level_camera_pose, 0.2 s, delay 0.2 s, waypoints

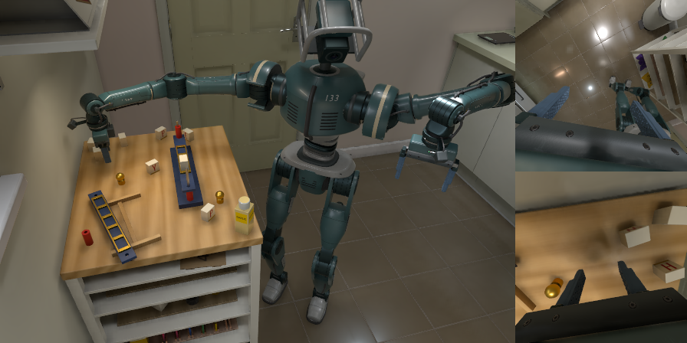R -533 802 1140, -1 100 7, -33 -7 94, 60. L 454 636 803, 0 100 0, -90 0 44, 110. Base. Camera 1845, 1 61 79, 100 -2 0
R367701535499600507467493594060 L614659451500600500410500544110 B500500500

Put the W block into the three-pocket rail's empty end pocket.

R366698537
